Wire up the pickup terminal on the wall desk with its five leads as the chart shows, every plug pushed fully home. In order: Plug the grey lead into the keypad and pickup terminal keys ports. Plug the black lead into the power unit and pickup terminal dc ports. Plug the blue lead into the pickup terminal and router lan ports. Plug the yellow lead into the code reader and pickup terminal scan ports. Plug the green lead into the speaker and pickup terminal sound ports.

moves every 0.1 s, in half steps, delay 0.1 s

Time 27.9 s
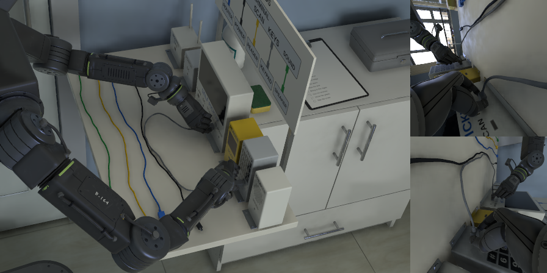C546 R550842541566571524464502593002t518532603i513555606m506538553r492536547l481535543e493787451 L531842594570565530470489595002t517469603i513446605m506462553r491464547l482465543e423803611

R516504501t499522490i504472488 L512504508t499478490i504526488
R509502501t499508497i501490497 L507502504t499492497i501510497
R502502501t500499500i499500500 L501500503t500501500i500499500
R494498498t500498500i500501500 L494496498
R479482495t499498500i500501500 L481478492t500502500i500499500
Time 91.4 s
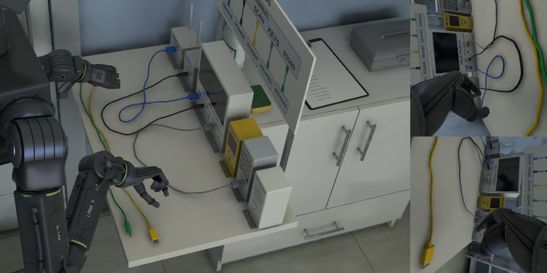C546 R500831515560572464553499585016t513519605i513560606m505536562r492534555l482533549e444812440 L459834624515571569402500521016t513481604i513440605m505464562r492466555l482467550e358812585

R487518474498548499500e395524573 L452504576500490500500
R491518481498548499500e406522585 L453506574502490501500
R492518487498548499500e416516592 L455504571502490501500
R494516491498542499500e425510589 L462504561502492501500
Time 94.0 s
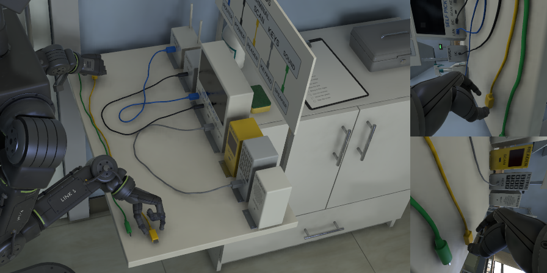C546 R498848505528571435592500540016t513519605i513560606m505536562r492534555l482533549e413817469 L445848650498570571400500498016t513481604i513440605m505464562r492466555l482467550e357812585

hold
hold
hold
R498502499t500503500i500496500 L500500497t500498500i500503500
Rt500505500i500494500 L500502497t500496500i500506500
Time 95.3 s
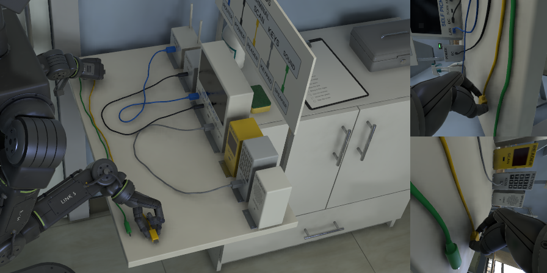C546 R498851505528570435592500540007t512525605i513552606m505536562r492534555l482533549e413817469 L445851649498570571400500497006t513475605i513449607m505464563r492466555l482467550e358812584

R499446502500474500500t501506499i501495499r500500497 L502444497500522500500t501493498i501506498
R503430507500462500500m500500497l500500498 L507426490500532500500t500494498i500505498m500500497l501500498
R508430523500454500500r500500498 L527428472500538500500m500500497r500500498l500500498
R517444541500450500500t500507498i501493498m500500497r500500498l500500498 L554444450500542500500t501493498i501507498r500500498l500500498
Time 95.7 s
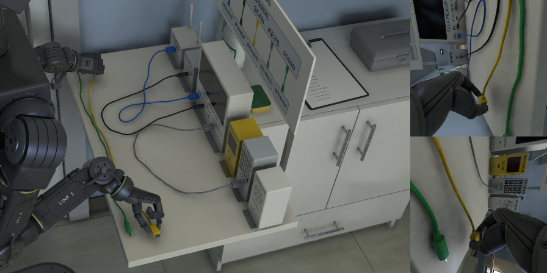C546 R498844506535571439587500550006t513525605i513551606m505536559r492534552l482533547e413816465 L445844649505570571400500507006t513475604i513450605m505464560r492466553l483467548e353807591

R529462560500450500500t500508497i501492497l500501498 L577462432500542500500t501491498i501508498m500500497r500500498l500500498
R537474572500450500500t500509497i501491497m500500497r500501498 L592476421498542499500t501490498i501510497r500500498l500500498
R540482579500450500500t501510497i501490496r500501498l500501498 L599482415498540499500t502489497i502511496m500500497r500500498
R540486582502448501500t502512497i502489496m500500498 L600484414498540499500t501488497i502512496r500500498l500499498
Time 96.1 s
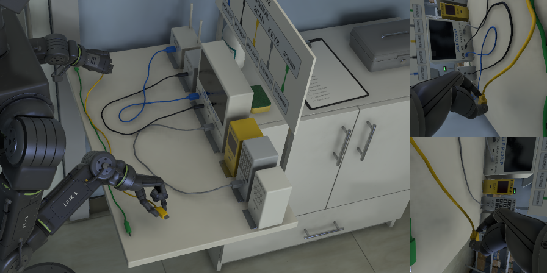C546 R502837514550570450570501572005t512526604i513551605m506537556r492534550l482534545e420818461 L456837640520570568404500529005t512475604i513450606m506463556r492466550l482467545e353803602

R539486584502448501500m500501498r500501498 L598486412500540500500r500499498
R539488584502448501500 L598486412500542500500t501488496i502511496m500499498e576514538
R538490578502448501500 L596488416500542500500l500499499e580512536
R535494571503448500500 L594490419498544499500e581508537
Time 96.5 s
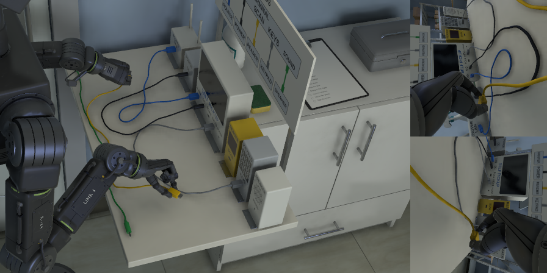C546 R508835528562570466547501588006t513526604i514551605m506537553r492535548l482535543e433820462 L472835627534570563412499548005t512475604i513450605m506463554r492465548l482466544e364805608

R532500562502448501500 L587496424498544499500r499499499
R530502555502448501500r500501499l500501499 L580500431498546499500
R527506548502448501500 L574504437498546499500
R525508547502448501500 L570506439498548499500
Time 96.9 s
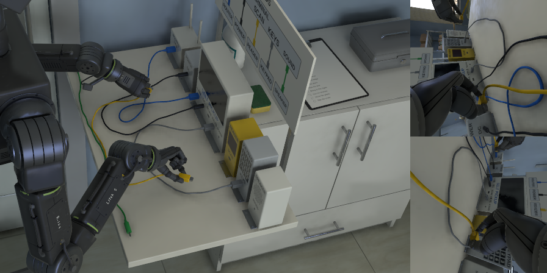C546 R514834540569570484521501598006t513526604i514551605m506538553r492535548l482535543e447820460 L487834614547570553426499567005t512475604i514450605m506462553r491464547l482465543e376806614

R525508547502448501500 L569508441498548499500
R525508547502448501500 L569508441498548499500
R527510546502448501500 L569508443500546500500
R526512543502450501500 L567510447500546500500e586484517
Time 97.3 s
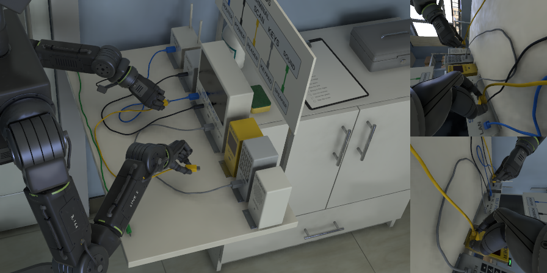C546 R518835548571571502496501600006t513526604i514551605m506538553r492536547l481536542e462816457 L497835606558571541443499582005t512475604i514450605m506462553r491464547l482465543e388804620

R530520538502458501500 L562518458500538500500
R533534530502472501500 L553532474
R529538521 L540534489498512499500
R519528511502494501500 L522526496t503488497l500499500
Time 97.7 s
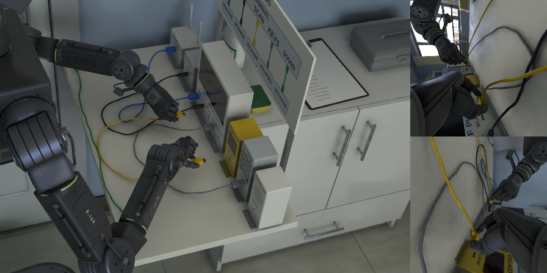C546 R523839556568571521469501595006t513526604i514551605m506538553r492536547l481536542e475810456 L508839597566571526465499593005t512475604i514450605m506462553r491464547l482465543e400802622

hold
Rt502510497i501491497 Lt502490498i501509497
Rt501507498i500494498 Lt501494498i500506498
Rt501505499i500496499m500500501r500500501l501499501 L498498499t500495499i500504499m500500501r500500501l501501501
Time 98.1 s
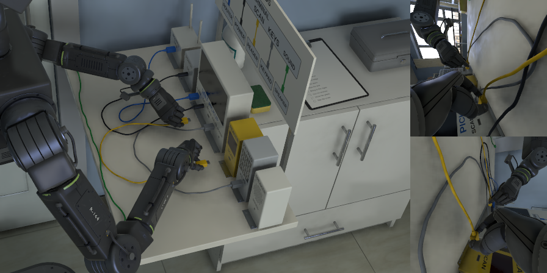C546 R525842558567571523466501594006t513526604i514551605m506538553r492536547l481536542e477809458 L511842597567571524466500594006t514475604i514450605m506462553r491464547l482465543e403802621

Rm500500502r500499502l501499502 Lm500500502r500500502
Lt501494499m500500503l501501502
Rm500500502l500499502 Li501505498
hold
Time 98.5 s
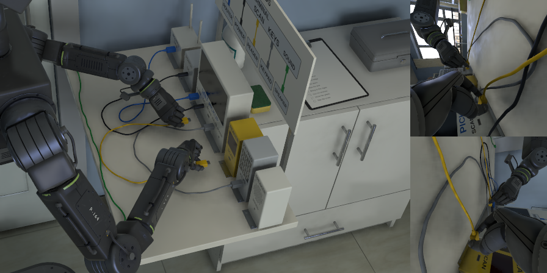C546 R525842558567571524466500594006t513526604i513552605m506538554r492535548l482535544e477809458 L511842597567571524466500594006t513475605i513449606m506463554r491464548l482465544e404802621

L496498499
hold
hold
hold
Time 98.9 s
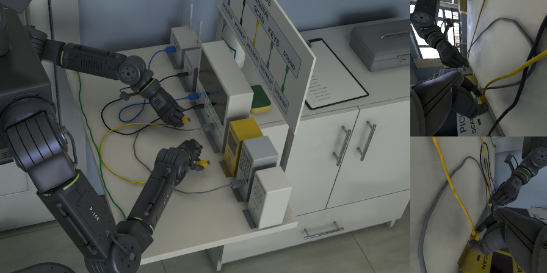C546 R525842558567571524466500594006t513526605i513552606m506537556r492535549l482534545e477809458 L511842597567571524466500594006t514475605i513449605m506462556r491464549l482466545e403802621

R515498503500498500500 L513498506502500501500
R533498509 L530498513505502503500
R551498514499496502500 L547498521507502505500
R560498515 L554498524508502506500
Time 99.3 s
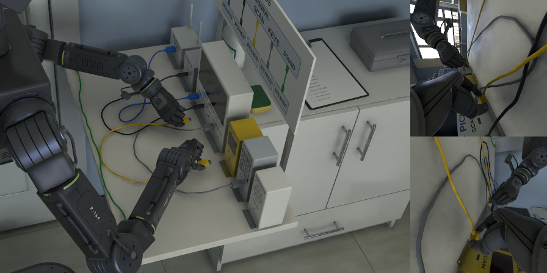C546 R527842558567571524466500594006t513526605i513552606m506537556r492535549l482534545e478809458 L513842598566571524466499594006t514475605i513449605m506462556r491464549l482466545e405802621

R556498515499496502500 L551498521t500493498i501507498
R547496513t500507498i501493498r500500501 L542496517t500492498i501508498
R532496510t500505498i501494498 L531496512t500491497i501509497m500500499r500500499l500500499
R521496508 L521496508t500493498i501508498m500500498
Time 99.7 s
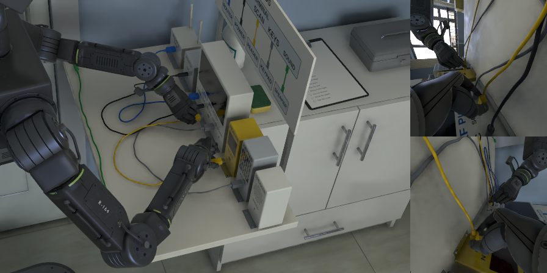C546 R536842561565572525464501593006t513526605i513552606m506537556r492535549l482534545e485805462 L521842601565572526468495594006t514475605i513449605m506462556r491464549l482466545e414800620

R514496505 L514498505t500495499i501506499m500500499
R509498504t500506499i501495499 L509498501i501505499
R504498505 L507498497m500501501r500500501l500500501
R500498507 L505498493
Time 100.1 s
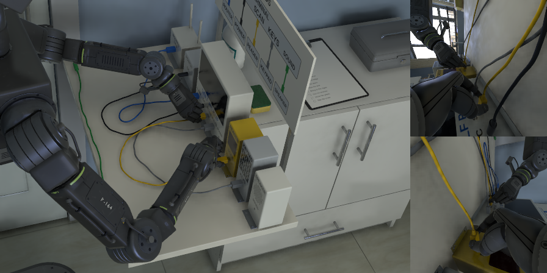C546 R539842562565572525464501593006t514526604i513551605m506538556r492535550l482534545e487804464 L524842602565572526467495594006t513475605i513449606m506462554r491464548l482466544e417800619

R500500507i500493498 L506498492
R498500506t499505499i501494498 Lt499493498i501507498
R499500504 L502498494t499492497i501508497
Rt498506498i501493498 Lt499493498i501507498m500499499r500500499l500500499
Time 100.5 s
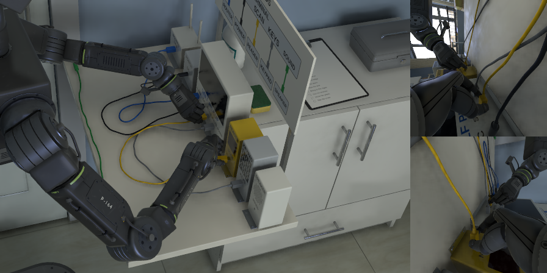C546 R540842563565572525464501593006t514526604i513552605m506538556r492535550l482534545e487804465 L525842602565572526467495594006t514475605i513449606m506463555r491464549l482466545e418800618

Rt499508498i501492498r500500499l500500499 L500500497t499495499i501505498m500499500
Rt499509497i501491497m500500499r500501498l500501499 Lt499495499r500501500l501500500
Rt499510497i502489497m500500498l500501498 Lm500500501
Rt499511496i502488496 Li500505499r500500501
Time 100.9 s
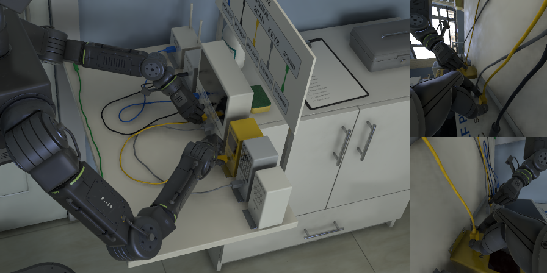C546 R540842563565572525464501593006t514526604i513551605m506538556r492535549l482534545e487804466 L525842601565572526467495594006t513475604i514450605m506462555r492465549l482466544e418800618

Rt499512496m500500498r500501499
Rt499515495i502486495 Lt499493498i500507498l500500501
R502500494t500523491i503478490 L499498504t500488497i502512496
R505500489t500526489i504475488 L499500509t500482494i503518493m500500499r500500499l500500499
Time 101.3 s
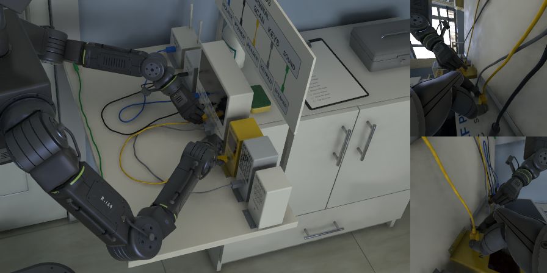C546 R540842563565572525464501593006t514526604i514551605m506538553r492536548l482535543e487804466 L525842601565572526467495594006t513475604i513449606m506463556r492465550l482466545e418800618

R508500489t501526489 L502500511t501479492i504520491m500500498r500499498
R512500494 L505500511t502477490i505523489
R516500499t504524490 L510500510t503475489i505525487r500499498l500499499
R520500499 L515500510i505525488m500500499l500499499
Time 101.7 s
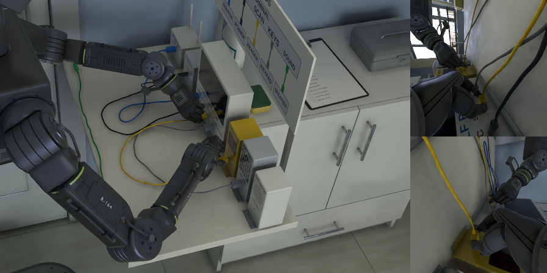C546 R540842562565572525464501593004t511528604i515551605m506538553r492537548l482535543e488803465 L525842602565572526468495594004t512474604i513450605m506463554r492464548l482466544e418800618

R520500499
Lt502476490
hold
hold
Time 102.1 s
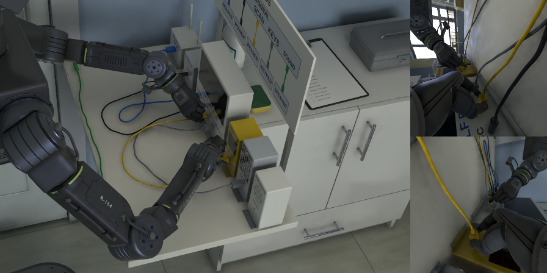C546 R541842562565572525463500593004t514527604i515551605m506538553r492537548l482535543e489802465 L526842603565572526468495595004t514473604i513450605m506463553r492464547l482465543e420799618

R513500502497502498500
R517500504492502497500
R518500503
hold
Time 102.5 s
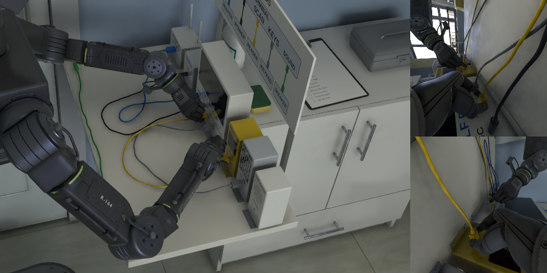C546 R542842562565572524464502593004t514527604i515551605m506538553r492537548l482535543e489802466 L526842603565572526468495595004t514473604i513450605m506463553r492464547l482465543e420799618

hold
hold
R520502502497500498500t502529486i505470484 L514500508504498501500t501472487i506531483
R525502503493500495500t502530485i505469482 L519502511506498502500t501471486i506532481
R528502502 L524502514506498502500
